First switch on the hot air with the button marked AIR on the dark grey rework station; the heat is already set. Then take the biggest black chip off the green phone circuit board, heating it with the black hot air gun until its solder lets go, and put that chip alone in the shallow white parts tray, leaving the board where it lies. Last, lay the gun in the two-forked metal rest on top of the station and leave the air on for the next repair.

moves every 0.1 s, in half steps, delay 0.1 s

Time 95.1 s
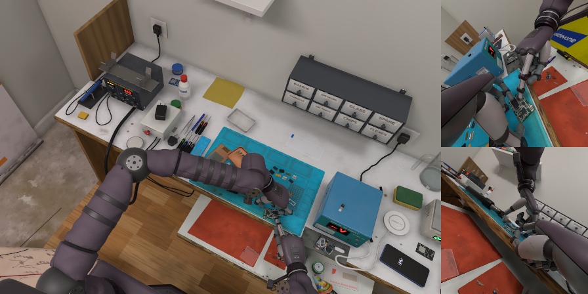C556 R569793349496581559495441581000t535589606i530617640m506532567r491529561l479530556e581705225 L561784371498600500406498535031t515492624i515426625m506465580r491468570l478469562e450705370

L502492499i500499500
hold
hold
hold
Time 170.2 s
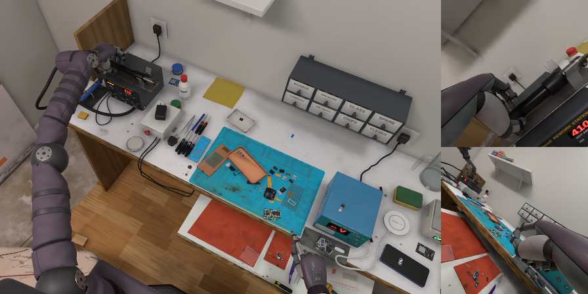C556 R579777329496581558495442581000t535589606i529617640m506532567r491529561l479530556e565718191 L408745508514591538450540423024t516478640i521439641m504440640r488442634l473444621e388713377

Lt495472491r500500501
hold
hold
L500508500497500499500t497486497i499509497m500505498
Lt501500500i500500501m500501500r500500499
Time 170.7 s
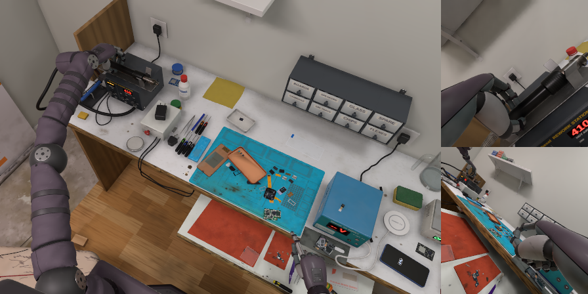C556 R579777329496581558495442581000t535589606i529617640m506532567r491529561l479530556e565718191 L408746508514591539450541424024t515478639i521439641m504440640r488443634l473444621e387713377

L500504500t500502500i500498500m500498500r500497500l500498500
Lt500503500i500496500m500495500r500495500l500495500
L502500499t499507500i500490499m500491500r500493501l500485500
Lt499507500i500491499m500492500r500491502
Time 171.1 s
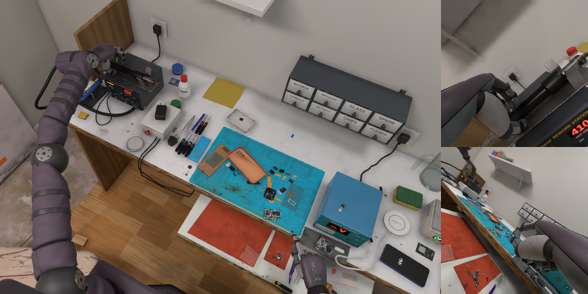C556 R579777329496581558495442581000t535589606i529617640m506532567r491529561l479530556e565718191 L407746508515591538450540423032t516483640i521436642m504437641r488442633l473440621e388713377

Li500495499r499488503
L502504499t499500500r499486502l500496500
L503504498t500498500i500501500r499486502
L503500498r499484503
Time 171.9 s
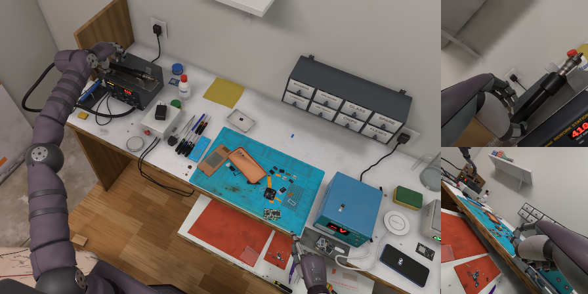C556 R579777329496581558495442581000t535589606i529617640m506532567r491529561l479530556e565718191 L408743507515591538450540423042t515487640i521430641m504430641r487421637l472427621e385711376

L493442453t500516500i500483500m500484500r500491499l500486500
L497438435t500516500m500484500r501494499l500486500
L497438416l500489500
L498442406
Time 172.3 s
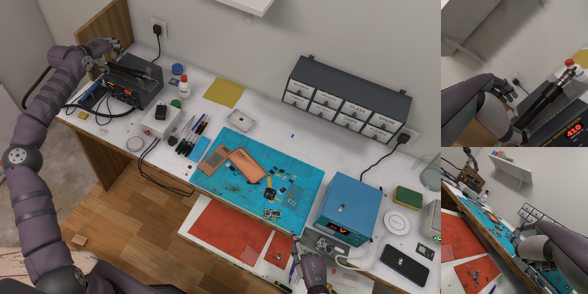C556 R579777329496581558495442581000t535589606i529617640m506532567r491529561l479530556e565718191 L407733499514591538450540423072t515501640i521414641m504415641r488412636l472413621e375704370

L501444400e433412414
L505452397494500501500e451414413
L511462392489500504500e468412414
L516474384483500510500e486408416
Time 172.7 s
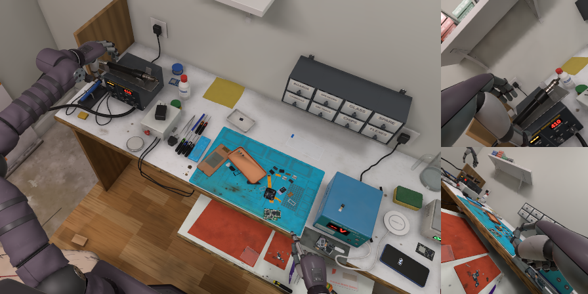C556 R579777329496581558495442581000t535589606i529617640m506532567r491529561l479530556e565718191 L407723482514592537450539423075t515503640i521413641m504413641r488412636l472410621e362689355

L520482379479500512500e498410418
L521488381476498514500e509416421
L517492398478498510500
L514494420482498508500
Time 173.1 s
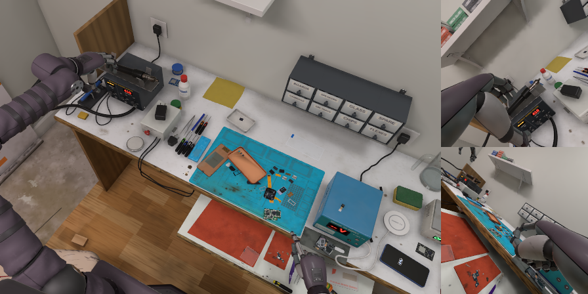C556 R579777329496581558495442581000t535589606i529617640m506532567r491529561l479530556e565718191 L410720462507596527448527419075t515503640i521413641m504413641r488412636l472410621e361673341

L508498454
hold
L501502495
hold
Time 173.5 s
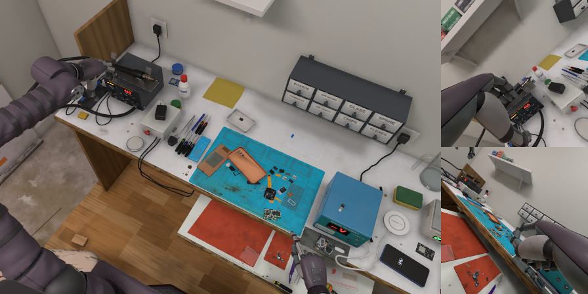C556 R579777329496581558495442581000t535589606i529617640m506532567r491529561l479530556e565718191 L411719453504598522448521417075t515503640i521413641m504413641r488412636l472410621e363666334

hold
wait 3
L500500504
hold
hold
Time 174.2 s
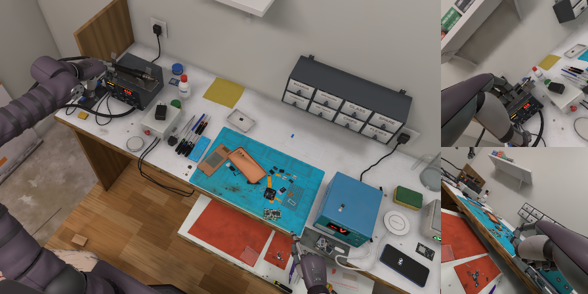C556 R579777329496581558495442581000t535589606i529617640m506532567r491529561l479530556e565718191 L411719454504598521448520417075t515503640i521413641m504413641r488412636l472410621e363666334

hold
L500504500
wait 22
L509510523
L518518547501498497500
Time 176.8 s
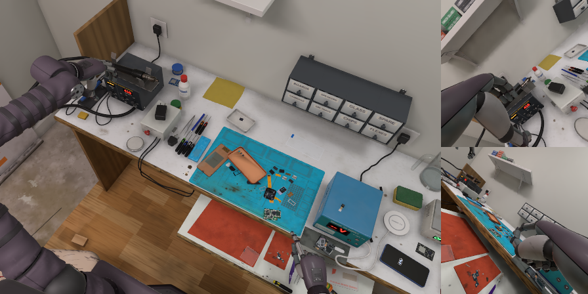C556 R579777329496581558495442581000t535589606i529617640m506532567r491529561l479530556e565718191 L411719454504598521448520417075t515503640i521413641m504413641r488412636l472410621e363667334

L530530580502496492500
L536536597504494491500
L542540608504492491500e530570596
L544542611504492491500
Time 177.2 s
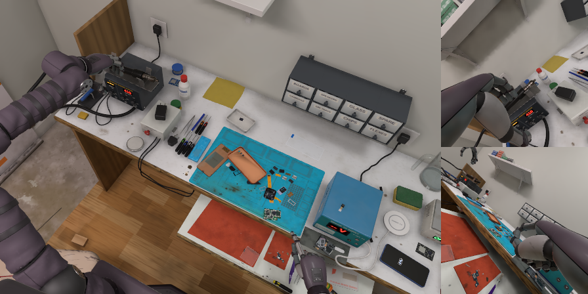C556 R579777329497581558495442581000t535589606i529617640m506532567r491529561l479530556e565718191 L415723466508597522451523416075t515503640i521413641m504413641r488412636l472410621e365673344

L542544608504494491500
L539546598504494491500
L532552579
L524558558
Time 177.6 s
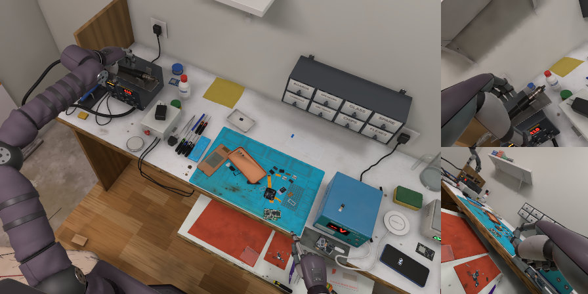C556 R579777329497581558495442581000t535589606i529617640m506532567r491529561l479530556e565718191 L423730484512596523455526415075t515503640i521413641m504413641r488412636l472410621e372686360

L516554535
L508544518
L503532505
L498526501
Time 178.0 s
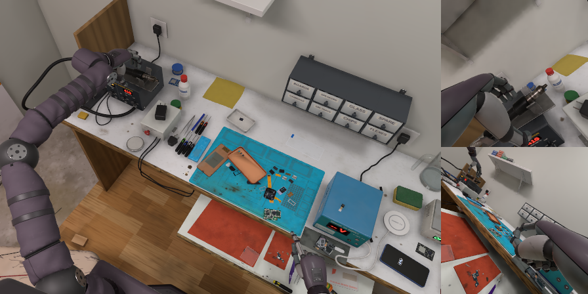C556 R579777329497581558495442581000t535589606i529617640m506532567r491529561l479530556e565718191 L426738490513596524456527414075t515503640i521413641m504413641r488412636l472410621e377693367

L496520498
L497516495
L496512493
L496510493
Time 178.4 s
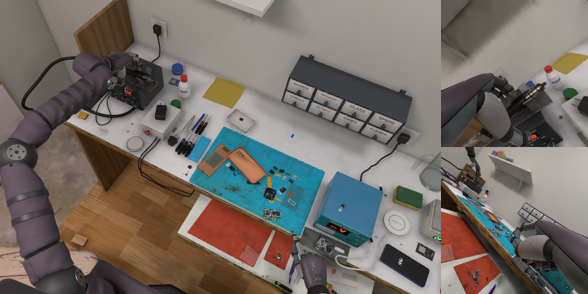C556 R579777329496581558495442581000t535589606i529617640m506532567r491529561l479530556e565718191 L425741489513596524456527414075t515503640i521412641m504413641r488412636l472410621e376693366

L496510493e488502495
L496510493
L495508491
L495508491
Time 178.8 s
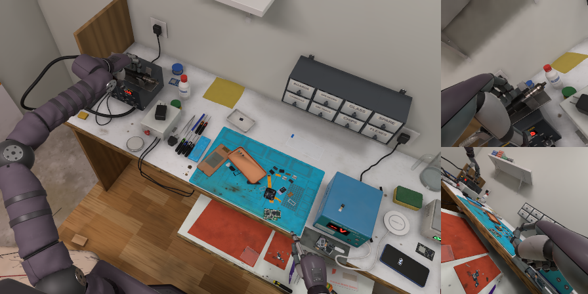C556 R579777329496581558495442581000t535589606i529617640m506532567r491529561l479530556e565718191 L425742488513596525456528415077t515503640i521412641m504411641r488412636l472410621e375693365

L495508491i499502500m500503500
L496508493m500504500
Li500503500m500505499
Li500502500m500507499
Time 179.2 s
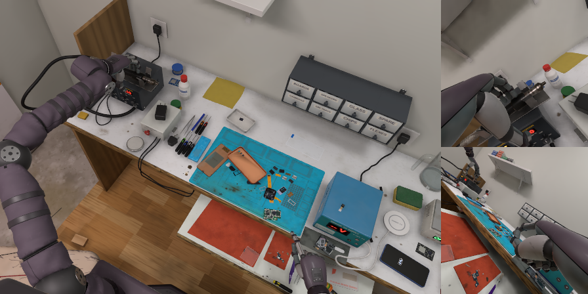C556 R579777329496581558495442581000t535589606i529617640m506532567r491529561l479530556e565718191 L424742487513596525456528415078t515503640i521413641m504408641r488412636l472410621e373692364

Li500501500m500509499
hold
Lm500510499
Lm500511499
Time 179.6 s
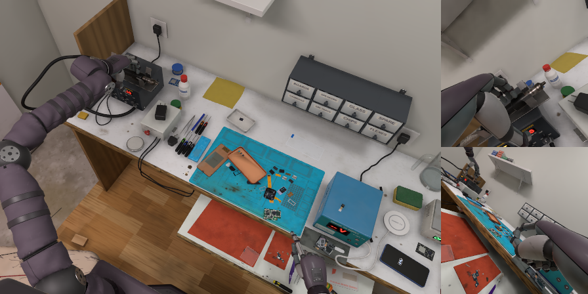C556 R579777329496581558495442581000t535589606i529617640m506532567r491529561l479530556e565718191 L424742487513596525456528415077t515503640i521414641m504409641r488412636l472410621e373692364

Lm500512499
L497506499i501499500m501512498
L497506499m501512498
L498504501i500499500
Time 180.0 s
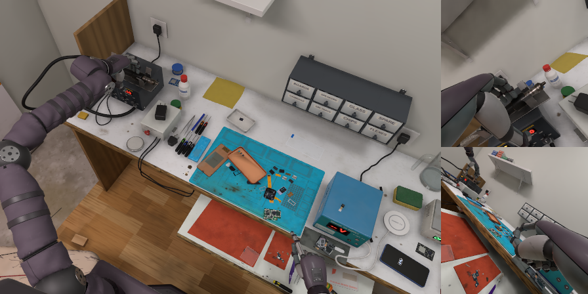C556 R579777329496581558495442581000t535589606i529617640m506532567r491529561l479530556e565718191 L424743487513596525456528415073t515503640i521414641m504417640r488412636l472410621e373692364

L502496503m500496501
L503492505m500493501
L502488503m500493501
L501484502
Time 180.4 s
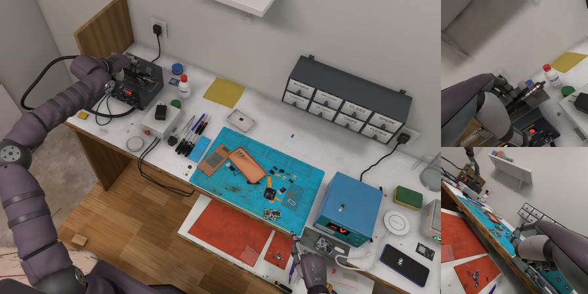C556 R579777329496581558495442581000t535589606i529617640m506532567r491529561l479530556e565718191 L424742487513596524456528414074t515503640i521413641m504416640r488412636l472410621e374692364

L501474497
L498458492
L490446478
L479444459
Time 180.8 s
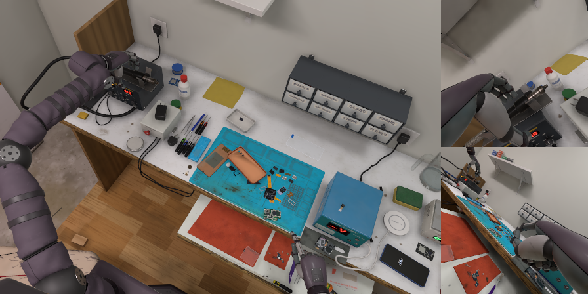C556 R579777329496581558495442581000t535589606i529617640m506532567r491529561l479530556e565718191 L424736486513596524456528415075t515503640i521413641m504414640r488412636l472410621e374691364

L468450438e461446442
L459456422e451438424
L455460411e452434414
L454462406e457432407
